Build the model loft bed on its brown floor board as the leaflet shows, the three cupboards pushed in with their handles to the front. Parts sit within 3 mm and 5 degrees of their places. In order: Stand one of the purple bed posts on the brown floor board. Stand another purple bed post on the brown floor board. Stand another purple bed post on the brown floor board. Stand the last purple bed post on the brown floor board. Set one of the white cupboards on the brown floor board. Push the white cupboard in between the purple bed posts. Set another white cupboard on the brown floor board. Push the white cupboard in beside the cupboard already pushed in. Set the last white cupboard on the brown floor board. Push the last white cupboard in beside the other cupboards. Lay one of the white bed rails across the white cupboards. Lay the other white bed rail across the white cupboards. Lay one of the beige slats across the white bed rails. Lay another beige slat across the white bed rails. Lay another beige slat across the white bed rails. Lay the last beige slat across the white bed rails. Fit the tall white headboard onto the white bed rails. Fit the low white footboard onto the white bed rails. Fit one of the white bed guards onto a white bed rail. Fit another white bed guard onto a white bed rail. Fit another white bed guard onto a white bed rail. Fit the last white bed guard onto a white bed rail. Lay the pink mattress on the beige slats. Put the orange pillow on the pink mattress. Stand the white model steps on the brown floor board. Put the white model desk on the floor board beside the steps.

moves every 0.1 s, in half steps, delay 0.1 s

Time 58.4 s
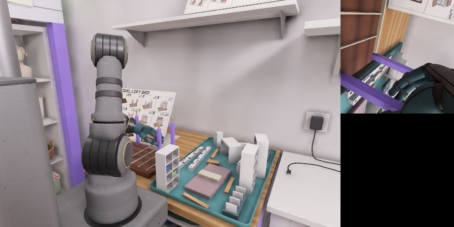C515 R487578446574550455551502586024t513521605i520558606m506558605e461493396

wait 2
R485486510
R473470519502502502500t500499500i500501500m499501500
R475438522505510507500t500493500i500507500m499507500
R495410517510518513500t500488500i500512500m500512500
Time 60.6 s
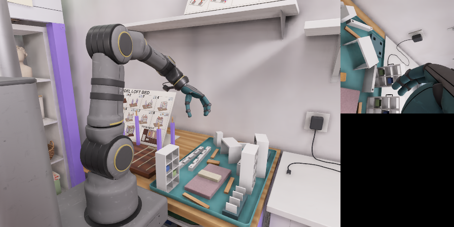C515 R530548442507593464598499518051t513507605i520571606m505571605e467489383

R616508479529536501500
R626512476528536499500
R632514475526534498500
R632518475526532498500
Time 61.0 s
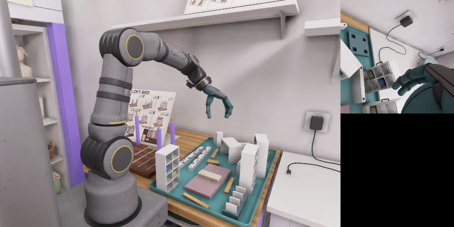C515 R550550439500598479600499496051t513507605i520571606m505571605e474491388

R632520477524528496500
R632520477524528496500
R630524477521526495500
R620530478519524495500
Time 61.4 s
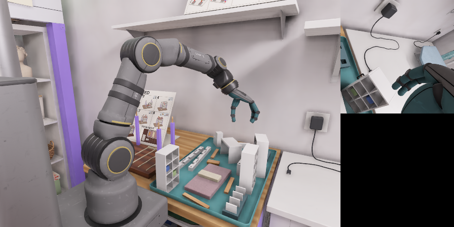C515 R572554435499600493598500479051t513507605i520571606m505571605e485497394

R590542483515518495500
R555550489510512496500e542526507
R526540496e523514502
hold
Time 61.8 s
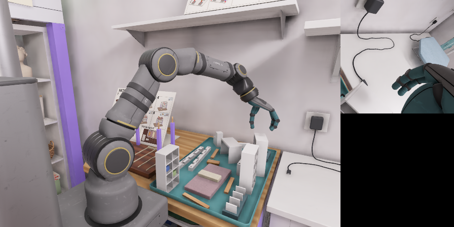C515 R585561433500600499595500470051t513507605i520571606m505571605e494502396

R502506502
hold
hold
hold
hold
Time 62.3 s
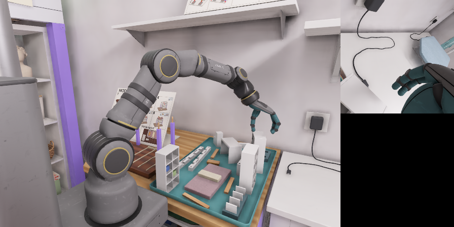C515 R585562433501600500596499470051t513507605i520571606m505571605e494502396

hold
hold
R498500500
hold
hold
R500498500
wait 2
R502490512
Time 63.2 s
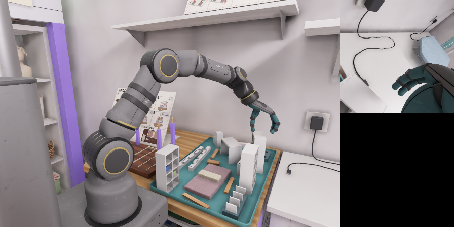C515 R585562433501600500596499470051t513507605i520571606m505571605e494502396

R504480526
R504476540500498502500
R505482542
R505502532
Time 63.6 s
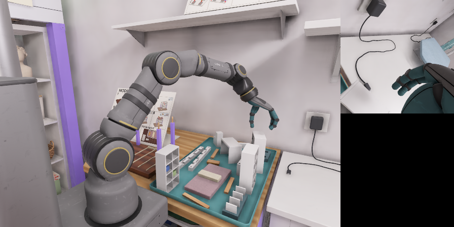C515 R585559438500600500596500471051t513507605i520571606m505571605e495504398

R503522518502498500500
R501524506
R500516502
hold
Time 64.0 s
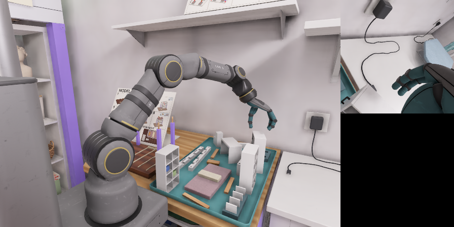C515 R585562441500600500596500472051t513507605i520571606m505571605e496506400

hold
hold
hold
R500518498
R500536498
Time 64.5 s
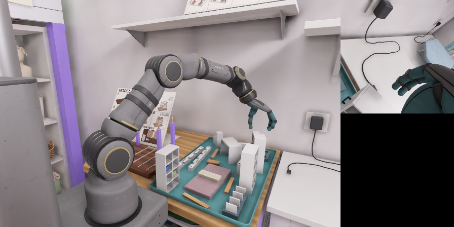C515 R585563441500600500596500472051t513507605i520571606m505571605e496506400

R500550498
R500550500
R502534500
R500518500
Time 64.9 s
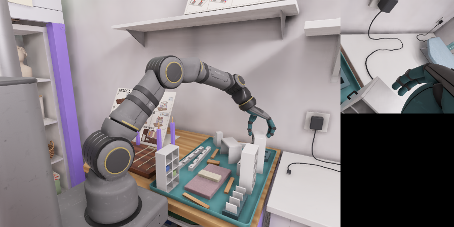C515 R585570441500600500596500472051t513507605i520571606m505571605e497507401

hold
R500500500t500502500i500498500m500497500
Rt500504500i500496500m500495500
Rm500495500
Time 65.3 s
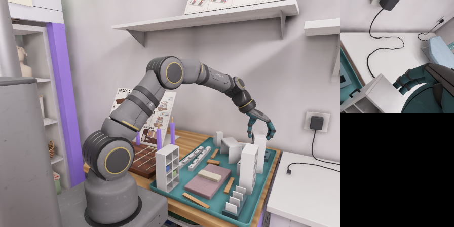C515 R585571441500600501596500472048t513509605i520570606m505569605e497507401

Rt500504500i500496500m500495500
Rt500504500i500495500m500495500
Rt500504500i500495500m500495500
Rt500504500i500494500m500495500
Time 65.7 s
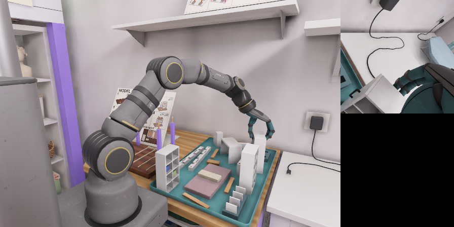C515 R585571441500600501596500472038t513513605i520564606m505563605e497507401

Rt500504500i500494500m500495500
Rt500505500i500494500m500495500
Rt500500499i500499500m500494500
Rt500503499i500497499m500499499
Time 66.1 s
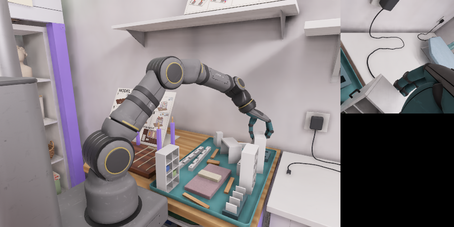C515 R585571441500600501596500472032t513515605i520560606m505557606e497507401

hold
Rm500502500
Ri500499500m500501500
hold
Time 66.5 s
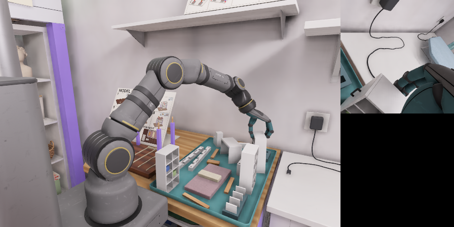C515 R585571441500600500596500472031t512515604i520559606m505558605e497507401

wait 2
R500496500
R500494500
R500492500
R500488500
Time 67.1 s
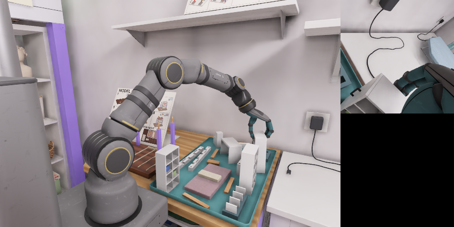C515 R585571441500600500596500472031t512515604i520559606m505558605e497507401

R500482500
R500476500
R500472500
R500478500
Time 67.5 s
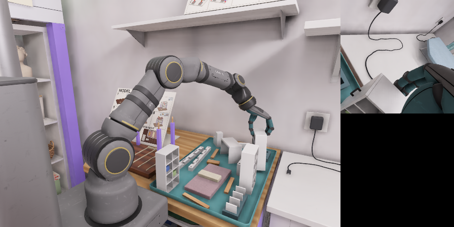C515 R585567441500600500596500472031t512515604i520559606m505558605e496507401

hold
hold
hold
hold
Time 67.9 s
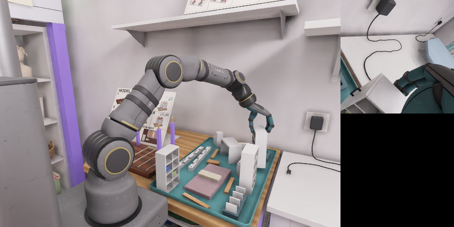C515 R585566441500600501596500472031t512515604i520559606m505558605e496506400

R502478500
R502452500
R500422498
R498402498
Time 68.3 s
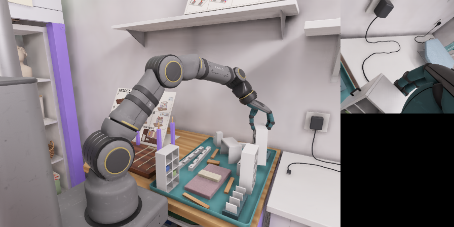C515 R586561441500600501596500472031t512515604i520559606m505558605e496506400

R495388497
R493384493
R486384490498498500500
R482388487
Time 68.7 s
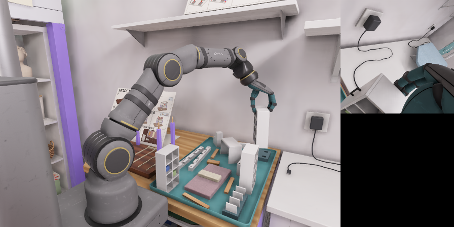C515 R584540440500600500596500472031t512515604i520559606m505558605e495505399

R479404485
R482426487500500500500
R488456490
R495478495
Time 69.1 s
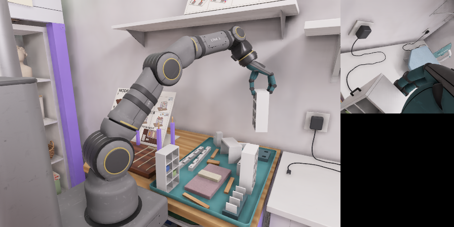C515 R581527438500600500596500473031t512515604i520559606m505558605e495504398

hold
hold
hold
B497499500
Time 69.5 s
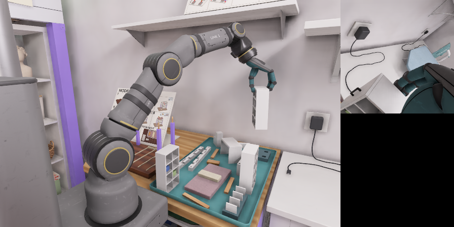C515 R581526438500600500596500473031t512515604i520559606m505558605e495504398

B487497499
B473495499
B459492499
B449489499
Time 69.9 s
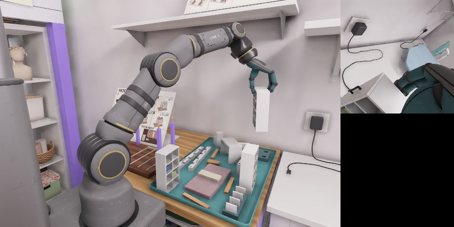C515 R578526428500600500596500472031t513515604i520559606m505558605e491504389

B442488498
B439488498
B440488499
B444488499
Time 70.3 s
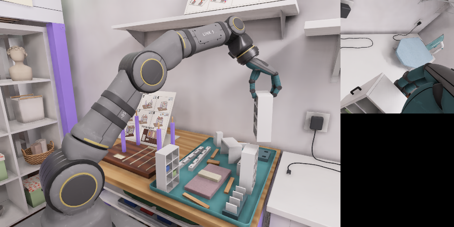C515 R568526404500600500596500472031t513516604i520559606m505558605e482504365

B452490499
B463493499
B478495499
B491498499
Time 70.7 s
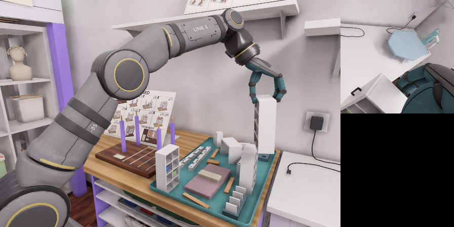C515 R562525388500600500596500472031t513516604i520559606m505558605e476504350

hold
R501500504
hold
hold
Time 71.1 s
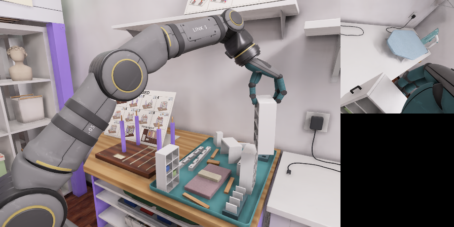C515 R563526388500600500596500472031t513516604i520559606m505558605e476504350

hold
R482492501500488500500
R460484500500474500500
R439476502500460498500
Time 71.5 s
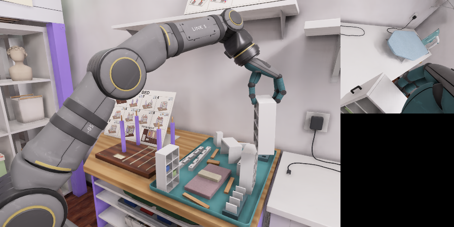C515 R561525388500600500597500475030t513516604i520559606m505558605e476504349

R431474501500456498500
R432476505500452500500
R430480507500452500500
R433482509500452500500
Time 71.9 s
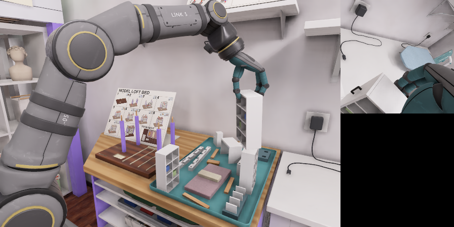C515 R550521389501600500600499501030t513516604i520559606m505558605e464494341

R433484511500452500500
R433486513500452500500
R435490515500452500500
R436492516500452500500
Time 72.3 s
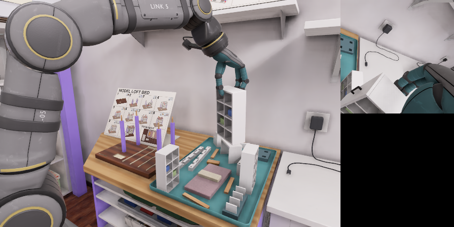C515 R537519391502600500595498532030t513516604i520559606m505558605e452490332

R436494518500452500500
R438496520500452500500
R439498522502454500500
R439498524502454500500
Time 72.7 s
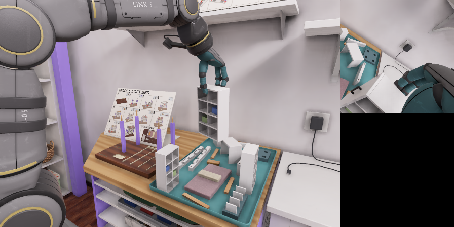C515 R526518394502600501582498558030t513516604i520559606m505558605e446488328

R439498526502452502500
R441498526500452502500
R444500527500452500500
R444500529500452500500
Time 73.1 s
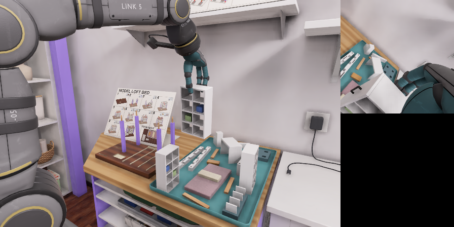C515 R516518398502600502563497578030t513516604i520559606m505558605e443488325

R444500531500452500500
R447500533500452500500
R447498535502452502500
R447498535502452502500
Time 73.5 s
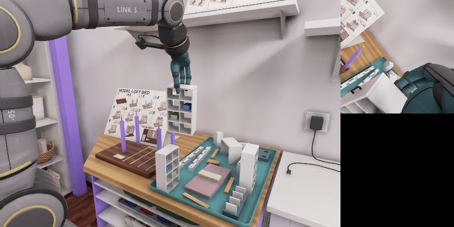C515 R507518403502600502541497591030t513516604i520559606m505558605e442488325

R447500537502452502500
R450500539500452500500
R450502541500452500500
R452504540502452500500
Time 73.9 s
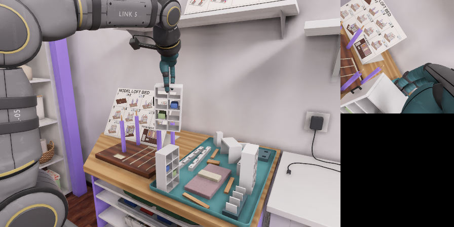C515 R498518410501600503514497599030t513516604i520559606m505558605e443488326

R454510540502452502500
R456516540502452502500
R458524541500452500500
R458534541500452500500
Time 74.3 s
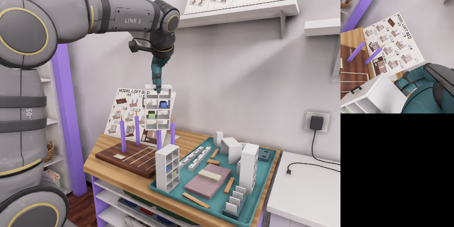C515 R489521417500600504482496598030t513516604i520559606m505558605e448489331

R460542541502454500500
R464554540502454502500
R468564542502452502500
R473578543500452502500
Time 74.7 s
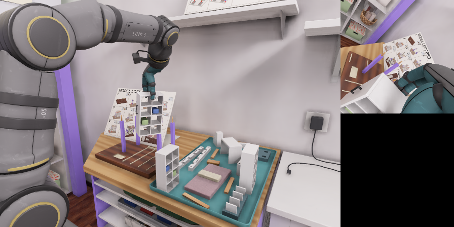C515 R482529424499600505455495589030t513516604i520559606m505558605e452490337

R474590543500452500500
R476600540500452500500
R478606538502454502500
R481604535502458502500
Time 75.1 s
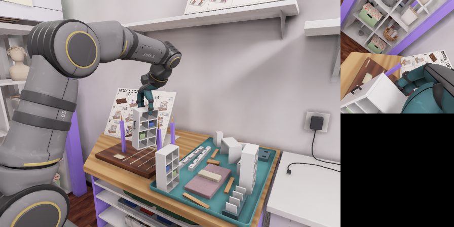C515 R477546432497600504432495573030t513516604i520559606m505558605e459494346

R485598531502464502500
R489584520500476500500
R494566511500486500500
R498540502
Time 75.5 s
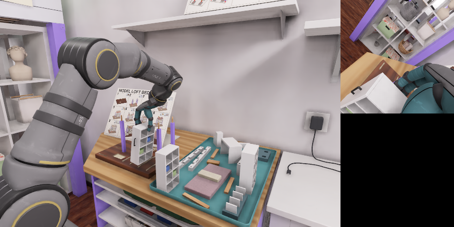C515 R475561436496600504421494560030t513516604i520559606m505558605e464500353

R500518500
R502504500
hold
hold
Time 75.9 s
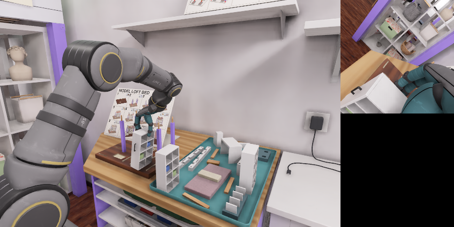C515 R475564436496600504420494560030t513516604i520559606m505558605e465500354

R500500500501502496500
R500502498503502491500
R500506498
R502510498
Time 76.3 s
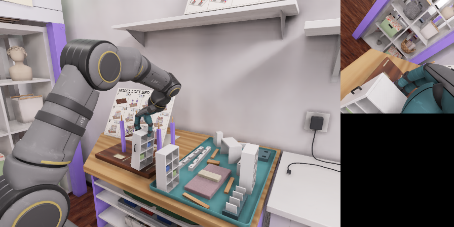C515 R475564436499600505420496560030t513516604i520559606m505558605e464499353

R504512497
R506510497502500502500
R509506494
R511502492
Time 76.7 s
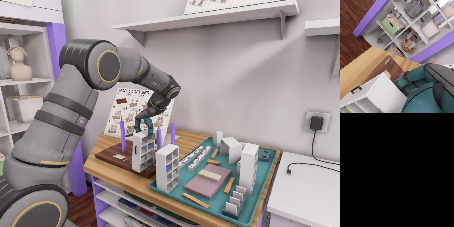C515 R476566435499600506420496560030t513516604i520559606m505558605e464499353

R511500492500500500500
R507498495498500498500
R498500500495500493500
R489500508490500489500
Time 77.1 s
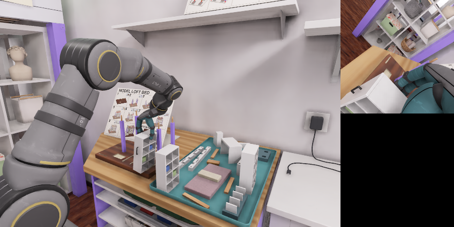C515 R477566435500600505420497560030t513516604i520559606m505558605e464499352

R482502513489500484500
R480502515487500484500
R485502510492500487500
Rt501501500
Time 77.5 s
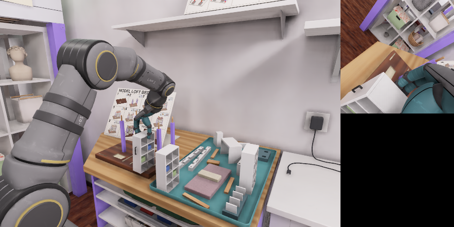C515 R474567436508600499421507560030t513516604i520559606m505558605e462499354

hold
hold
R498500500500498498500
R498500502501498496500t500501500
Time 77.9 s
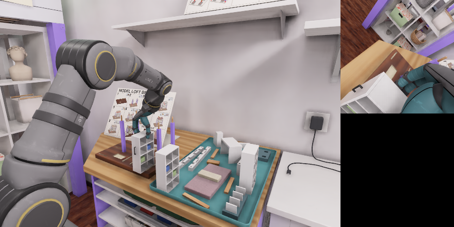C515 R474567437510599498421510560030t513516604i520559606m505558605e461499355

R498500502i500499500
Rt500499500i500501500m500501500
R500500500t500498500i500502500m500502500
Rt500497500i500503500m500503500
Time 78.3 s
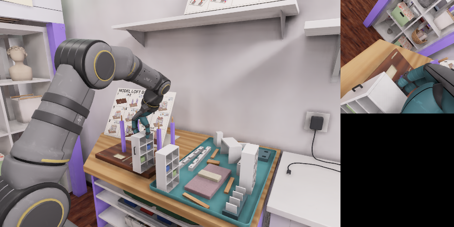C515 R473567437512599498420511560032t513515604i520560606m505559605e461499355

Rt500497500i500503500m500503500
Rt500494500i500508500m500507500
Rt500493500i500509500m500510500
Rt500496500
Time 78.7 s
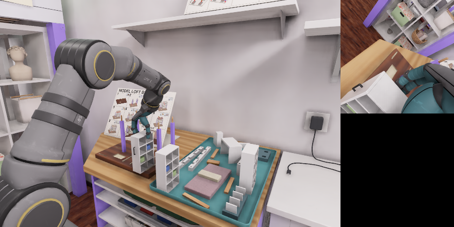C515 R473567437512599498420511560041t513511604i520565606m505564605e461499355

hold
hold
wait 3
R500476498498496498500t500507500i500495500m500495500
R500454498497490494500t500512500i500489500m500489500
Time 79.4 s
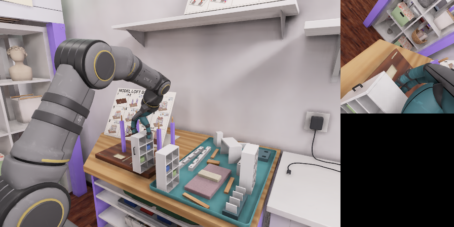C515 R473567437512599498420511560050t513508604i520570606m505571605e461499355

R497440496494480491500t500513500i500488500m500488500
R497442496492470485500t500511500i500487500m500488500
R495454495489462482500t500509500i500494500m500495500
R495464493489458480500t500503500i500494500m500495500
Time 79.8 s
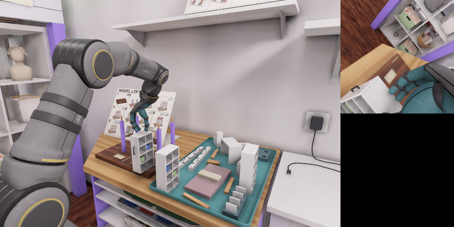C515 R473558437518598497414518549022t513522605i520556606m505557605e460500356

R492474491491458479500t500503500m500496500
R492482489493458479500t500499500m500499500
R492490487494456477500t500501500m500499500
R492494485494456477500t500501500m500499500
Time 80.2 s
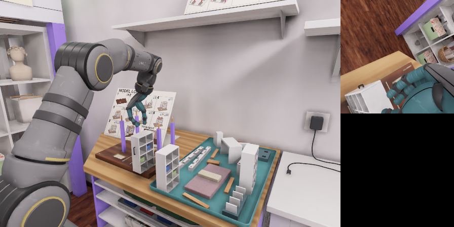C515 R472554435530595498409529528015t513525605i520552606m505553605e459500358

R492498485496456476500
R492500485496458476500
R492500485498458476500
R491500483500458478500
